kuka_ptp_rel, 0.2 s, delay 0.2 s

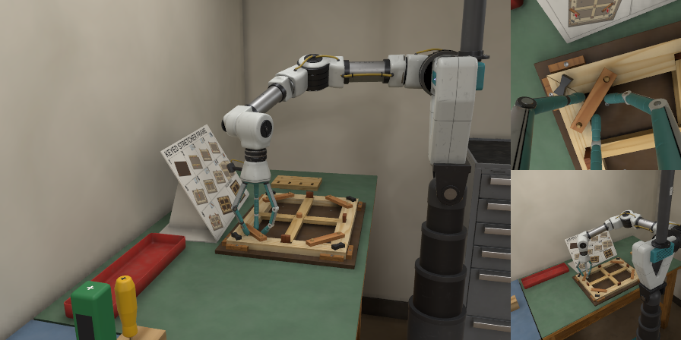R joints 93 -4 -114 66 -78 68 23, 511 183 42, 2 2 -100, -71 -70 -2, 34, tips 0 -26 199, 19 11 198, -19 12 198. Torso joints 418. Base. Camera 163 1333 556, 28 -92 -27, -96 -28 -2

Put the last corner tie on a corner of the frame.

GRIP(44.8)
